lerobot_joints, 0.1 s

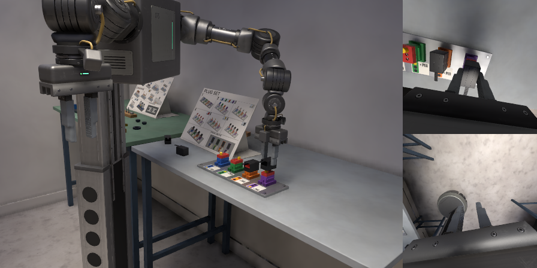R joints 41 120 -53 127 -70 13 -47, 201 -595 342, 0 1 -100, -44 -90 0, 28. L joints 83 5 -117 84 -61 -4 43, 501 72 99, 0 0 -100, 81 -59 0, 32. Torso joints 914. Base. Camera 557 -1112 503, -24 93 -26, 97 26 2
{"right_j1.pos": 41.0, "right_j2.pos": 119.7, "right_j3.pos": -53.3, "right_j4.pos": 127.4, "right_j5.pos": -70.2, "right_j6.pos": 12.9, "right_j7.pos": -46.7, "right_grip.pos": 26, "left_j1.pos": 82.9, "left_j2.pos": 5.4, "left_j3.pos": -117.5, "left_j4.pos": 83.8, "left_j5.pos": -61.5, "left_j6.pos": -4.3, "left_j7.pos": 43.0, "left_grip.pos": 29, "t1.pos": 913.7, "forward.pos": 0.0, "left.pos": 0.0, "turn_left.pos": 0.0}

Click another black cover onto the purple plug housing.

{"right_j1.pos": 41.0, "right_j2.pos": 119.7, "right_j3.pos": -53.3, "right_j4.pos": 127.5, "right_j5.pos": -70.2, "right_j6.pos": 12.9, "right_j7.pos": -46.6, "right_grip.pos": 26, "left_j1.pos": 81.6, "left_j2.pos": 5.0, "left_j3.pos": -118.1, "left_j4.pos": 82.4, "left_j5.pos": -60.7, "left_j6.pos": -5.0, "left_j7.pos": 42.2, "left_grip.pos": 0, "t1.pos": 913.7, "forward.pos": 0.0, "left.pos": 0.0, "turn_left.pos": 0.0}
